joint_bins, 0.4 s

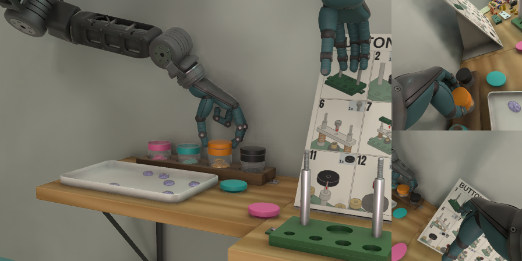R joints -25 133 -3 133 37 -18 87, 443 -293 251, 0 0 -100, 95 30 0, 96, tips 15 -12 123, 21 106 124, 4 106 125, -13 107 122. L joints 53 35 -86 101 36 -48 36, 490 26 74, -1 1 -100, -75 66 1, 44, tips 16 -17 124, 25 -77 125, 6 -76 125, -10 -43 56. Torso joints 518. Camera -366 -847 312, 66 73 -17, 74 -67 0

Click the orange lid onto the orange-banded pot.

128 128 128 128 128 128 128 255 128 128 128 128 128 128 128 128 128 128 128 128 126 127 128 126 126 130 128 78 128 128 128 128 128 128 128 128 128 128 128 128 128
